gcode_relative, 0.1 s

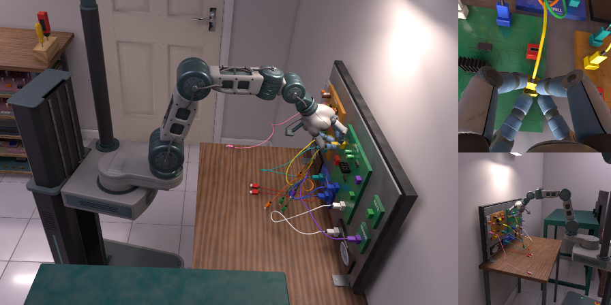R 753 159 340, 68 18 -71, 23 87 44, 25, tips 0 -24 158, 14 0 154, 0 20 158, -18 0 156. Base. Camera 528 -918 1068, -9 78 -62, 98 18 9

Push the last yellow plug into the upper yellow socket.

G91 G1 X0.7 Y0.2 Z1.1 A0.0 B0.0 C0.0 S10.4
M100 (thumb) 0.0 1.2 -0.1
M100 (index) 0.8 0.0 2.2
M100 (ring) -1.9 0.0 1.1
